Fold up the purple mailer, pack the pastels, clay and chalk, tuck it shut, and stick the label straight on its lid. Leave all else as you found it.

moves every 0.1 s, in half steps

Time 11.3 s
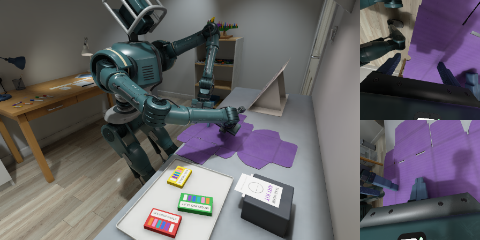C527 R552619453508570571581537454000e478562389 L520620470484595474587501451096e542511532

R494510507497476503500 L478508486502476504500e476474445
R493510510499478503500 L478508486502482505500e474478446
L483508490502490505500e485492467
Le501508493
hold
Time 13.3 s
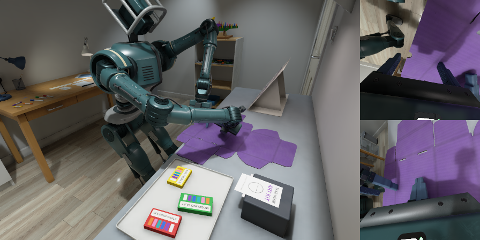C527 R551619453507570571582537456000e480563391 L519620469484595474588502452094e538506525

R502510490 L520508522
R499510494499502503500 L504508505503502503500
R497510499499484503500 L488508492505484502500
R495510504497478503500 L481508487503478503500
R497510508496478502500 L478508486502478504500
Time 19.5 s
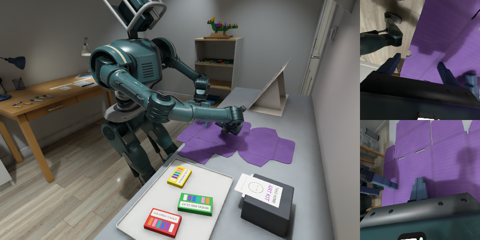C527 R551619453500571571585537463000e482561393 L518620468487595473592501462095e531585556

hold
hold
R497516508 L511502519500522504500
R497522508 L522498536498538501493
R499524507 L523502532491530484500
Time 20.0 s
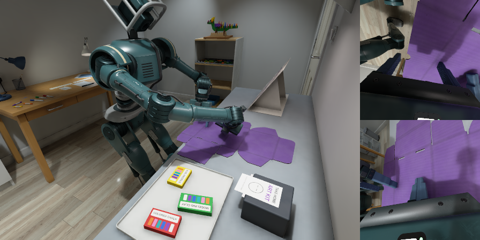C527 R551619454500570571585537463000e482561393 L520620471484595474586501450095e532583559

L509510511479512468480
L501516497473504459500
L502510490473500459481
L502488490478500470500
L509462491485500480480
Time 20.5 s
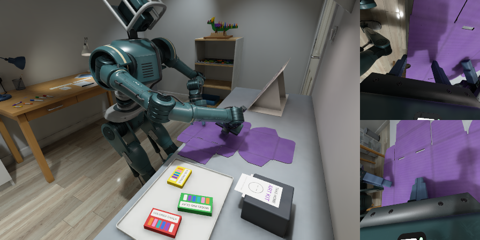C527 R551619453500570571585537463000e482561394 L520621472511589457578466448062e527585569

L519446489495500493500
L530444484502498504486
R491524509 L540448476508498514500
L550458474514498522495
L558474477511500530500
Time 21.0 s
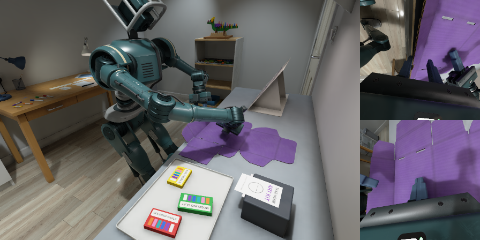C527 R552619453501570571585537463000e482561394 L526609469505591460580472447037e533580562

L564490483507502536495
L565500484502502534500
L559508480500502530500
L553518481497500523500
L547522483495500518500
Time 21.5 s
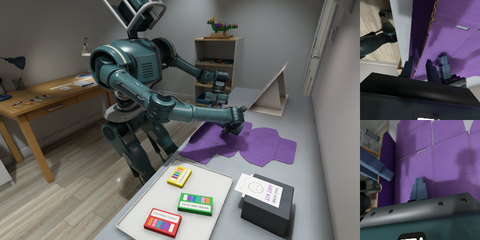C527 R552619453501570571585537463000e482561394 L539609464479590462583497445032e535578556

L536522488494500511500
L524518490492500508497
hold
L508504499
L491490509e500492520
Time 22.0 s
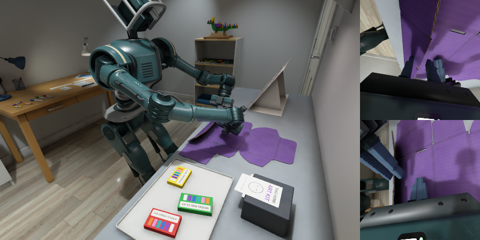C527 R552619453501570571585536463000e482561394 L542612463472587459583501444031e535580555

L470478522498498496493
L446494541
R489516505497502503520 L436518548500500500476
R483478492497518503500 L454522535
R478440479499532503500 L481508513
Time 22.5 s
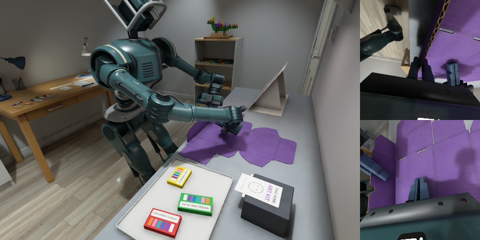C527 R550618453503571571583537459008e480560391 L531612471473587458584499445006e531581566

R486440478501526502500
R492472492
hold
R500500500500500500500
R500500500
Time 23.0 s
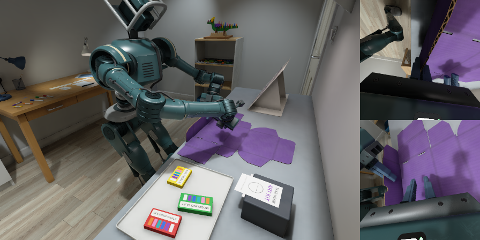C527 R548610451511571570578538450020e475555384 L531612471473587458584499445003e531580566

hold
hold
R502488460512510508540 L497500497498496501500
R503476422524520515540 L492500492498490501500
R503468398532524519540 L488500488500484500500
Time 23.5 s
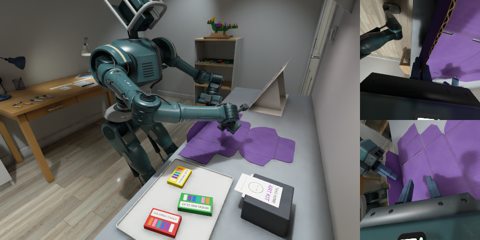C527 R549607440513564576570548448039e471556381 L530612470475587457586499449003e531581567

R503468403532524519535 L485500485501482502500
R505468402533524520500 L485502487501482502500
R506468404533524520500 L488502488498484501500
R507468401530524519500
R507468401530524519500 L497500497
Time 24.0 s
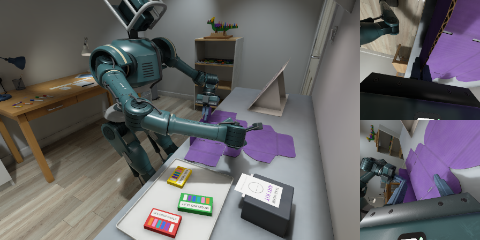C527 R550599415521543588548574452070e466559378 L527612468481587454592499460003e529583566

R507468401530524519500
R506470410530522518500
R504480444518514512500
hold
R502500499
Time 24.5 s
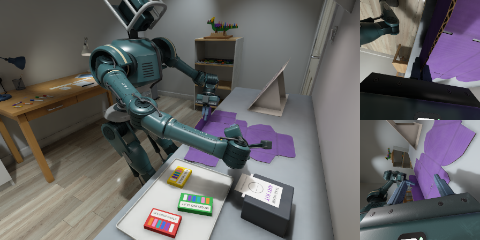C527 R551593400529530591534585461070e469559380 L527612468481587454592499460003e530583566

R500502500500500500500
L500500500
L500498500
R500500500 L501490502496500502500
L502482504491500504500
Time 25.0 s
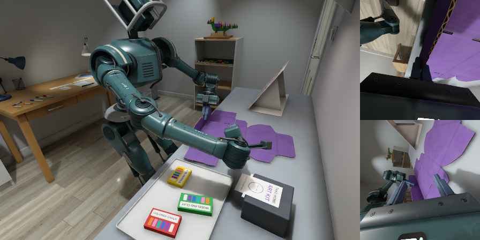C527 R551594400529530591534586461070e469559381 L527611468480586453592499460003e530583566

L502478505489500505500
L502476505487500506500
L503466507484498507500
L505456511479500512500
L506454515477500512500
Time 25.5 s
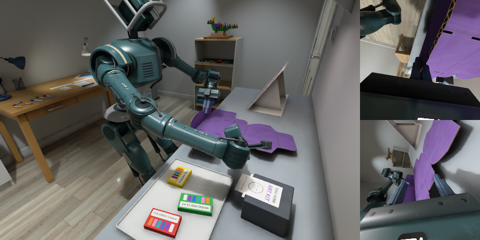C527 R551594400529530591534585461070e469559381 L528602470474576441592500460003e528582573

R502502505 L506460515480500509500
R514508531 L504476509487500506500
R526518559
R533522575
R534524577e516510517
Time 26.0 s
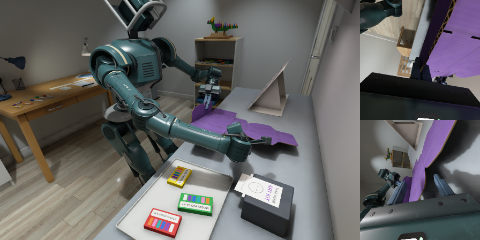C527 R556597412529530591534586461070e470561383 L529598472472571435592500460003e526581577

R534522577
R531518571500500500460
R520502550500500500460
R507484525499500498460
R498472510499502498460
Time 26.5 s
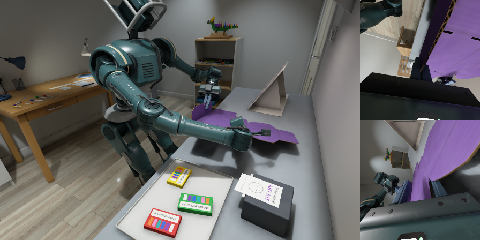C527 R562598424529530591534585461048e474563386 L529598472472571435592500460003e526581577

R494470511500500500460
R495480509500500500460
R497492503500500500465
hold
hold
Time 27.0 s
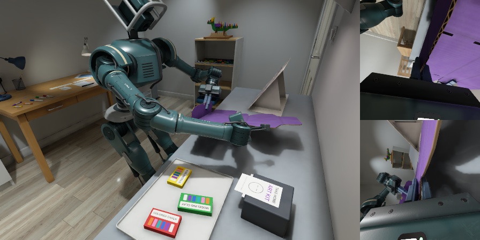C527 R561594426529530591534585461008e471561383 L529598472472571435591500460003e526581577

hold
hold
hold
hold
R501504497501498488500 L497510497504500498500
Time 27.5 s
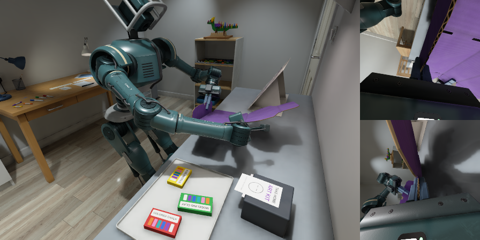C527 R561594426529530591534586461002e472561383 L529598471473571435592499460003e526581577

R496508495504496479500 L495522493509500496500
R492514492508496473500 L493530490515502495500
R490514491509498470500 L493534490517502495500
R486514493508498468500 L493536490517500495500
R483514492507498466500 L494538492517500495500
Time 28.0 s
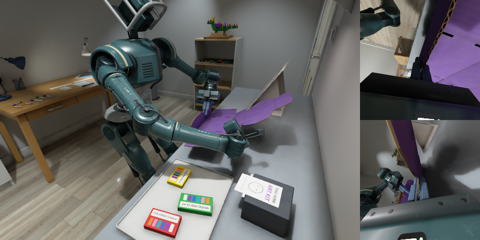C527 R558598425531517594554578468002e469567385 L528606469478581446592499461003e528582571

R480514494505498461500 L494538492517500495500
R476512495500500456500 L495536493517500495500e510500474
R478506499492500453500 L497520497
R484504503486500454500 L498506501504500498523
R487506506482500453500 L496500502500500500500
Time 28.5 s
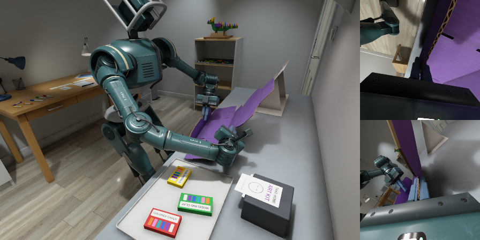C527 R553600424535508593579551466002e463574383 L527612468481587454592499460009e530583566

R485512506480500454500 L493494505500500500526
R484518507480500454500 L495464519
R482522508481498456500 L496432537497500503500
R484522507482498460500 L494430555486500508500
R484524509483498466500 L488452571471500513500
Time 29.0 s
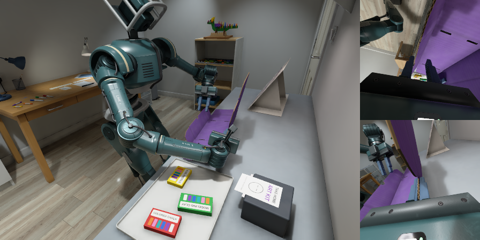C527 R549605426538510592591512461002e456578382 L525601476478583449592500460030e530578573

R488524507485500476500 L486480587458500519500
R492522506488500483500e492502497 L486498596453502523504
R497514503 L488518591451502524500e408422633
R500508500495500498500 L489534579451500522507
L498554555453498518500
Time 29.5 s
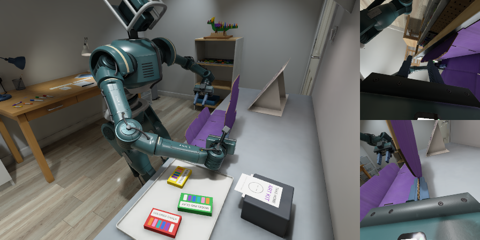C527 R547608427540511591592501460002e454579382 L522604499465550421592500460040e509564607

L507568525457498517514
L523560497469500514500
L540538478484502507519
L552514464
R500502500 L550502456500500500517
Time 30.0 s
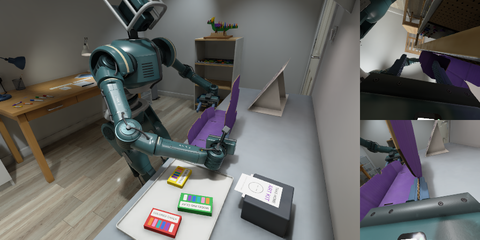C527 R548608427540511591591500459002e454579382 L531614495462531413592500460072e505578601

L536496447
L519494439
L506494438
L498498446503500497485
L491502456
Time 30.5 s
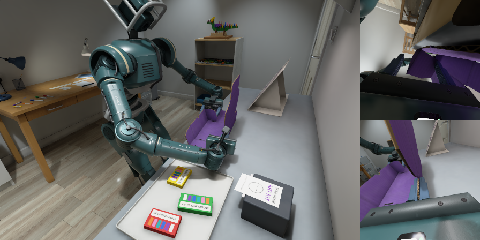C527 R547608427540511591592501460002e454579382 L534613481462533413592499460076e511585590

L488502462504500498468
L484502470
L483502477502500499470
L485500485
L486500493502500499490
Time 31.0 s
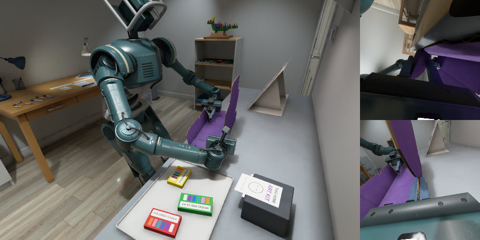C527 R547608427540511591592501460002e454579382 L531613475463534414592499460032e513587587

L492500497500500500464
L501502497
L505502498
hold
L502500499
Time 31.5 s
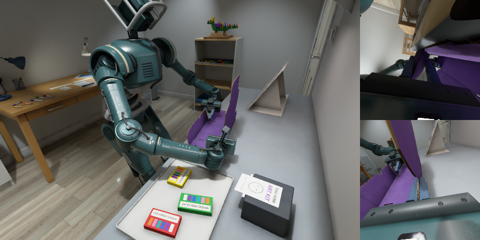C527 R547608427540511591592501460002e454579382 L531613474463534414592499460025e512587586

hold
hold
hold
hold
L504500498500500500516
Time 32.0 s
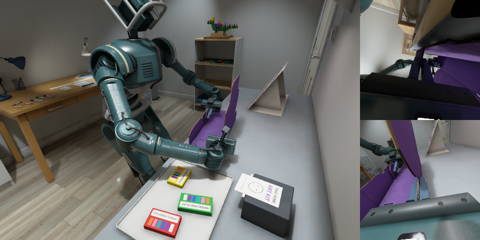C527 R547608427540511591592501460002e454579382 L531613474463534414592499461008e512587586

L510500502
L520500531
L529500566
L541502583501500502496
L556500578503498501476
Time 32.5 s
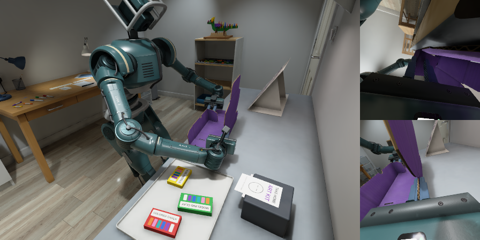C527 R548608427540511591591501459002e454579382 L536613485463534413592500461021e511584592

L591498552504484498500
L619494526507468497500
L624494518510456498500
L617494516510450498500
L604496509505450498500
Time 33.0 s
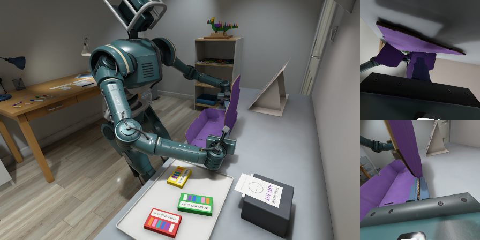C527 R548608427540511591591501459002e454579382 L567612494493541409600500493000e514580593

L598498494502456499500e515496489
L582500468500470500500e529506466
L564502446500488500500e539516444
L522504431497520499500
L479506433494550501500
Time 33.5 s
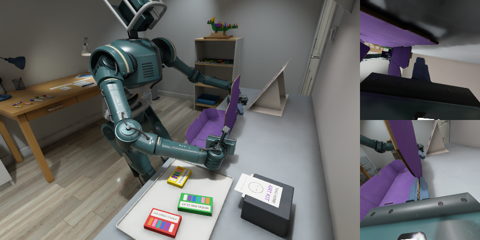C527 R548608427540511591591501459002e454579382 L581612483499539408600500499000e521582582

L438508459487568501500
L416508493484572503500
L412504504488548503500
L416502493495518502500
L425502470500494500500
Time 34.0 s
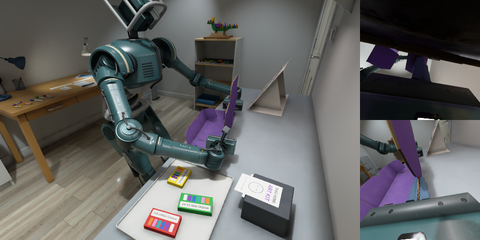C527 R547608427539511592592501461002e454579382 L561614479463531412592499461000e524586572

L441502450500480500500
L462500434500472500500
L485500432500466500500e485512505
L510498434498464501500e496508491
L526498445498466501500
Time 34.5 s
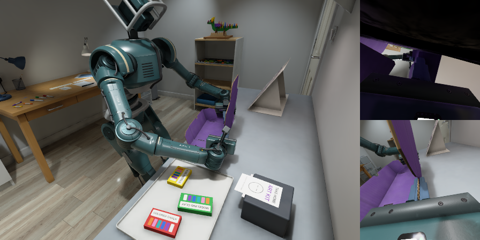C527 R547608427539511591592501460002e454579382 L556614463488531406599500488000e518590576

L522496466498480501500
L510498487500492500500
hold
hold
L512500538504516498500
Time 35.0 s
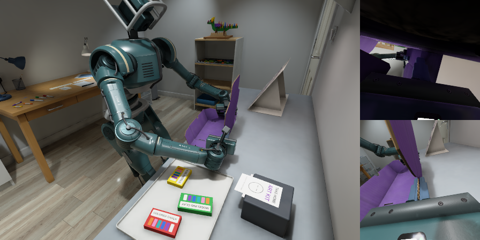C527 R548608427540511591591501459002e454579382 L558613460493531405600500493000e518591574

L522498580508532499500
L530496603508538499500
L528494603508538499500
L531496604514532496500
L535498609519524494500
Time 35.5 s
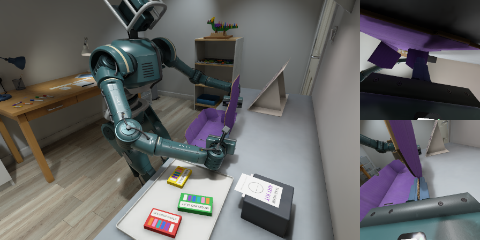C527 R548608427540511591591501460002e454579382 L566612486467540415593499464000e524583578

L538502610525512491500
R500496500 L543504612529504487500
R500466500 L545504611531502486500
R500432500 L542502604530502489500
R500416500 L525500567519500494500
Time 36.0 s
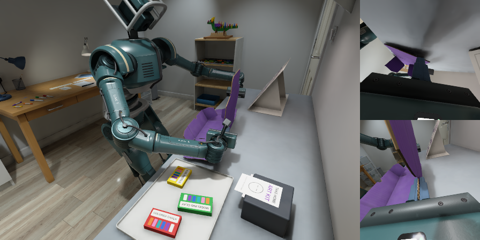C527 R547599427540512591592500460002e452576380 L576613513469563429592500460000e526572586

R500422500 L508502523507500497500
R501450497 L492510482
L483516462
R500498500 L479518452e502508490
R500504500 L479514452500498496510
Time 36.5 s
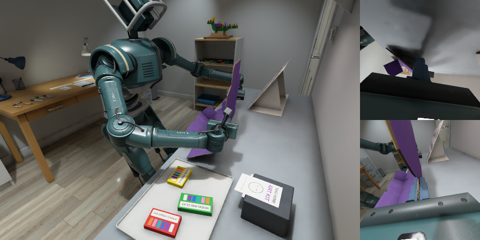C527 R547591427540512591592500460002e451572376 L573616507470564430592500460000e526573586

R500524500 L473492464501494478507
R500548500 L465468476503488457500
R499556507 L456452480503486446514
R500552511 L451454478502486445500
R504548509 L452460480502486445500
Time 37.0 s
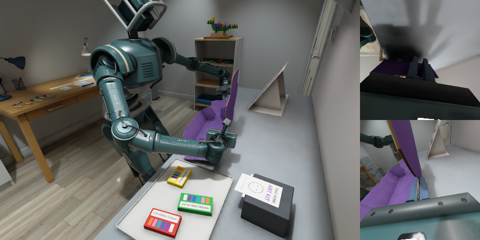C527 R547602427539511591592501461002e452576380 L564608501505572431588464470017e518565599

R503544503 L453462483502486445519
R502532499 L454470481502488449500
R500520500 L456476480501490454500
R500514500 L460478478502490455514e477536502
R502510499 L465482474501488452500e463582486
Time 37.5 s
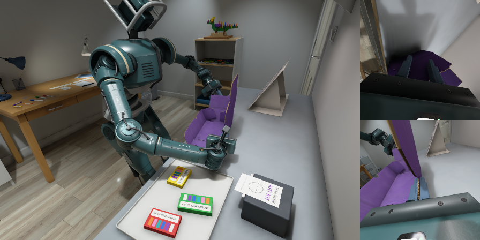C527 R547608427539510592592501461002e454580382 L553601497543563435568430477045e512562606

R502506499 L469486470501486447500e440626468
L471490469503484442514e411650447
L477492467503482437500e376654428
L482496464502480436500e344642409
L486502464503482437500e329610400
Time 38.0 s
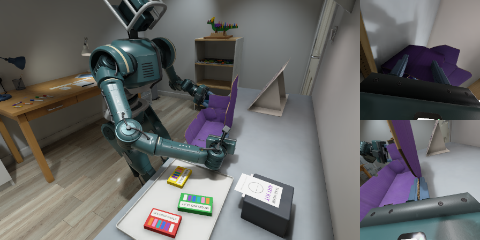C527 R547608427539511591592501461002e454580382 L546600488577531445526405484060e486597591

L494502467505482441500e352572408
L502500471505484447500e391542417
R502502499497500499500 L508500468505488452500e420528424
R502502499497498499500 L519500470506492469503e457522432
R500502500497496499500 L534500474507494486500
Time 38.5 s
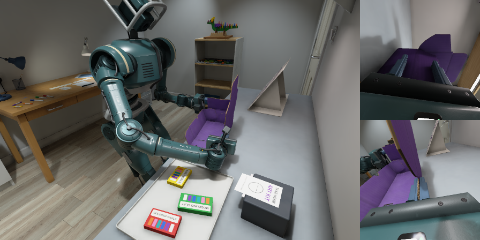C527 R548608426539511591592500461002e454580383 L549600480589501455491402480063e459609570

R499500503496494500500 L543498479510496493500
R496502506498492501500 L541500480516500493500
R497502508 L526502480531502486500
R497502508498494501500 L509504481547504482500e552500510
L496508482558508479497e557494521
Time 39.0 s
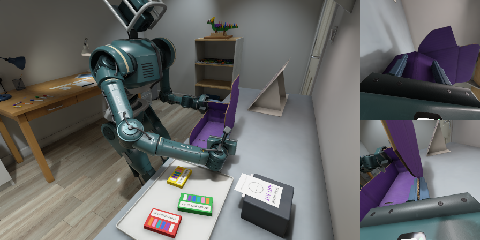C527 R548608426538511592593500462003e455580383 L554600476589503455481412456063e469612565

L492510482565512480500e564492522
L491516480570516485500e571488521
L489524481570518491500e578484518
L489530485566520501500e581480515
L491534491559520511495e578480509
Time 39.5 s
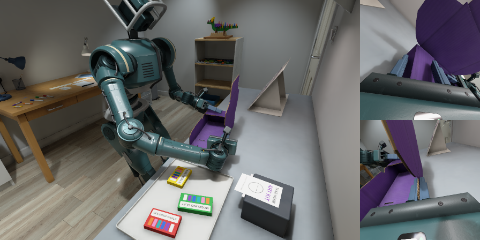C527 R548608426537511592593500462002e455579383 L552604472584524450465452419058e486609570

L494534496558520518500
L493536499561518524490
L497534503562514523500
L496534506559510524490
L502528510552506528490
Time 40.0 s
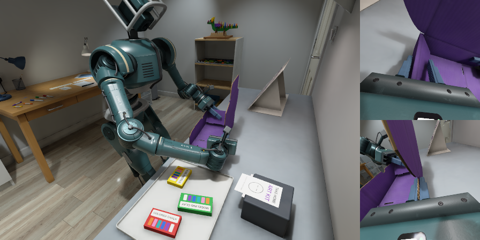C527 R547608426537511592593500463002e455579383 L552611473571560464461491408037e503605564

R499502507498498501500 L503524512544504535490
L506518513534504537490
R498502505498500501500 L505512511523502538490e538484463
L507506510516500530490
R500500504498500501500 L506504508512500523490
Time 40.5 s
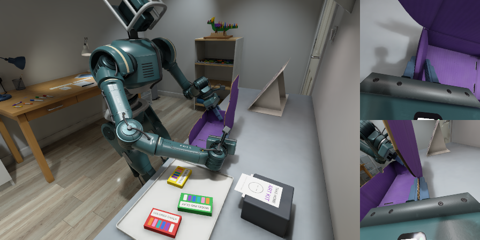C527 R547608427538511592592500461002e455580383 L553613475550584477460499408023e512602553

R501500502496502502500 L503506507510500513490
L502508505507500506490
L501508506505500502490
L501508506507500501490
hold
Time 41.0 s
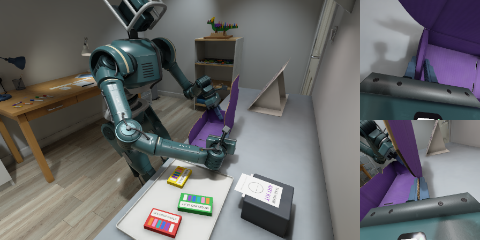C527 R547608427539511591592500460002e454580383 L553613475546586478460498408020e513602552

L502506504506500499500
hold
hold
L500500500500500500500
hold
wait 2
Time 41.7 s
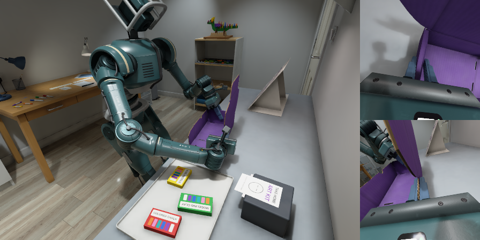C527 R548608427539511591592500460002e454580382 L553613475546586477460496408019e513602553

L500500500500500500500
hold
hold
L500500500502500499490
L500500500502500499514
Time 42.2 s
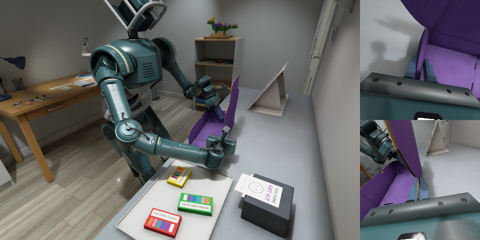C527 R548608427540511591592500460002e454580382 L553613475545586476460495408018e513602553

hold
hold
hold
hold
L498508501509500505500
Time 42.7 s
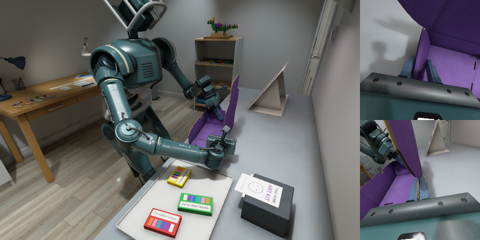C527 R548608427539511591592500460002e454580382 L553613475546586476460496408033e513602552

L494516501515500515500
L493522499516500521500
L497522499512500521486
L500516500506500515500
L502506504503500507490
